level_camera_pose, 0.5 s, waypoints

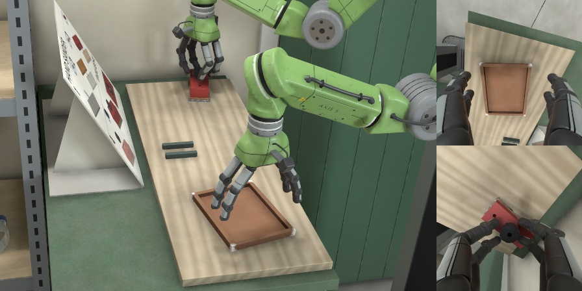R -1 792 1674, 0 100 0, -73 0 68, 31, tips 18 -24 147, 18 23 146, -18 23 146, -18 -23 146. L 117 766 1084, 0 100 0, -90 0 -43, 126, tips 18 74 147, 18 -74 147, -18 -74 147, -18 74 147. Base. Camera 870, 3 52 86, 100 -6 0
R500698669500600500427500568031t500500500i500500500m500500500r500500500 L529691521500600500410500457126t500500500i500500500m500500500r500500500 B500500500

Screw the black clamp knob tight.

R500698669500600500406500535033i500501500m500501500r500499500
